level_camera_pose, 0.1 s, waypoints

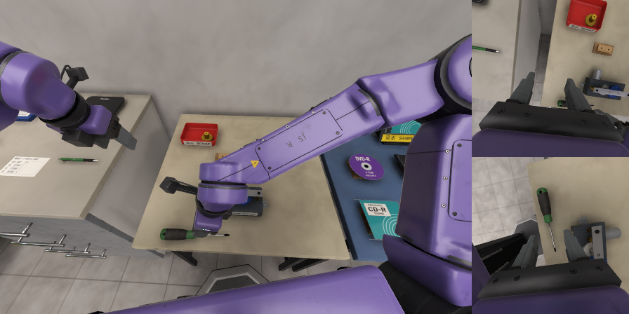R -87 446 146, -32 95 2, 4 0 100, 52. L -293 321 296, 2 95 32, 100 0 -6, 60. Base. Head -8 52. Camera 574, 0 79 62, 100 0 0
R478611286468595502504500600052 L427580324502595532600500494060 B500500500 E500500

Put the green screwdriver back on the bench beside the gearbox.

R479608286468595502504500600052 E501500
